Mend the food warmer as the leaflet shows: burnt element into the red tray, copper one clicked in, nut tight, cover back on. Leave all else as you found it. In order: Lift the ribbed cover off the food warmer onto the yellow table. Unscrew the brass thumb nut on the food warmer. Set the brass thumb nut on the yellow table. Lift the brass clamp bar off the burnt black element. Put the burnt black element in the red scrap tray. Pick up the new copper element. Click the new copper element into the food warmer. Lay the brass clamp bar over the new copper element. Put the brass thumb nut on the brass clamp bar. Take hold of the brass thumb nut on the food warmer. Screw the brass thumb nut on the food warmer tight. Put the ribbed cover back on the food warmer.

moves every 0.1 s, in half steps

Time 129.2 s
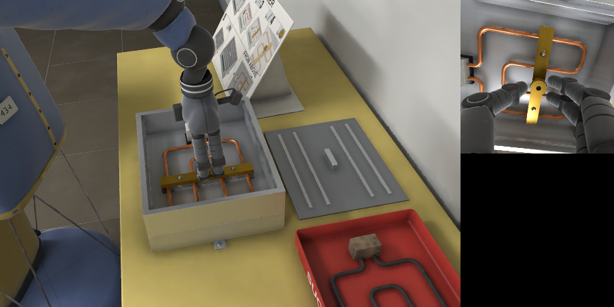C540 R477662434500600500536500407032t500472677i515527678m485527678e404532361

R497502500500404500500t500505500i500494500m500496500
R497500503500414500500t500508500i500493500m500492500e516530473
R496502501500430500500t500507498i500494498m500495499e526552455
R499502499500460500500t500503500i500499500m500501500
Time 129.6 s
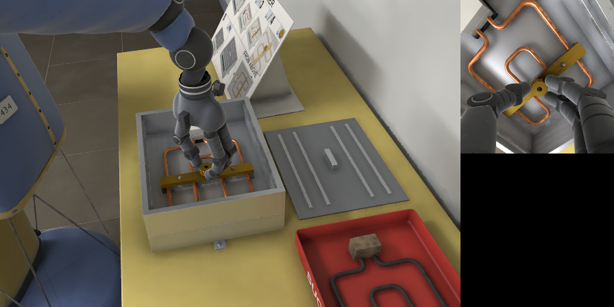C540 R476663434501600500585500447021t500478677i515521678m485522678e405536358

Rt500506498i500495499m500497499
Rt500515495i500489497m500490497
Rt500520491i500484494m500485495
R499496501500508500500t500516493i500487495m500488496
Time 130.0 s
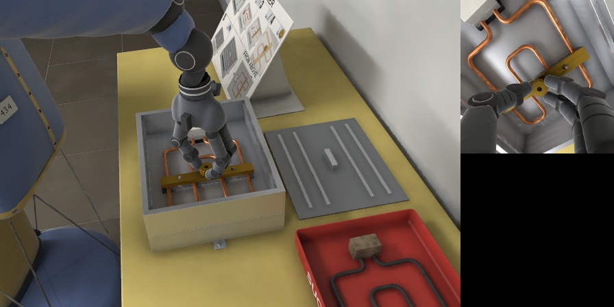C540 R476663434501600500588499452018t500480676i515520678m485521677e406536358

R500496503500534500500t500515494
R500496503500562500500
R501496501500582500500t500516493i500486495m500488496
R501496501500592500500t500520491i500484494m500485495e512522486
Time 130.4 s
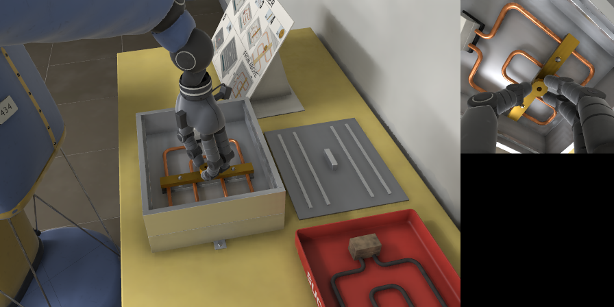C540 R476663434500600500561500421018t500480676i515520678m485520677e408539356

R501496501500594500500t500522490i500482493m500484494
R501496501500594500500e509518489
R501496501500594500500
R501496501499596499500i500483494e509518489
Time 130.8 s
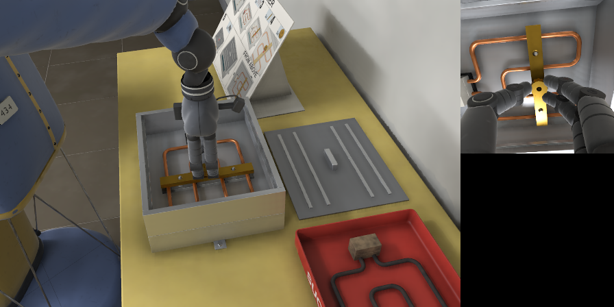C540 R477663434500600500495500400017t500480676i515520678m485520677e410543354

R500496500499594499500
R500496500500594500500e507518487
R501496499500594500500
R501496499500592500500e507516487
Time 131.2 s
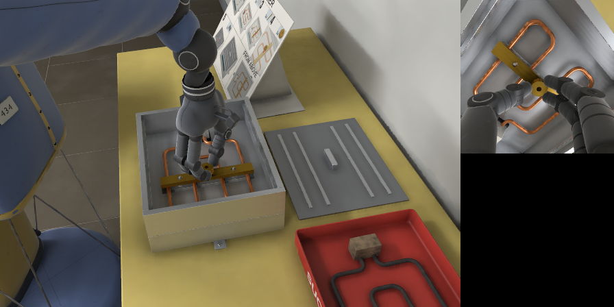C540 R477663434500600500431500428017t500480676i515520678m485520677e411546352

R500496500500594500500
R499496499499594499500e506516489
R499496499499594499500
R499496499500594500500e506516489
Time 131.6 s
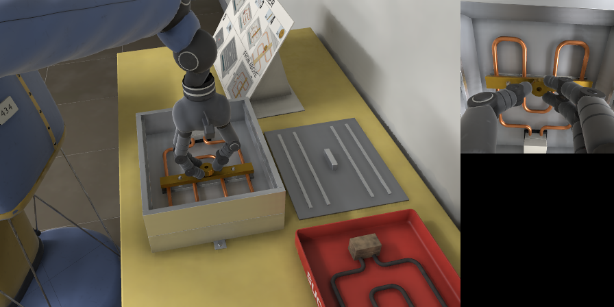C540 R478663434500600500400500491017t500480676i515520678m485520677e413549350

R499496499500594500500
R499496499500594500500
R499496499500594500500e504516490
R497496500499594499500
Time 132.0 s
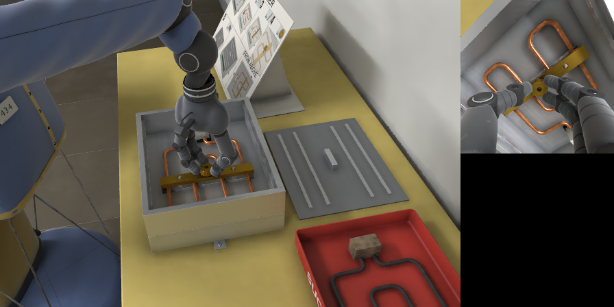C540 R478663433500600500419500559017t500480676i515520678m485520677e414552348

R499496501499594499500
R497496500500592500500e504516490
R496496501500592500500
R497496503499594499500e503512492
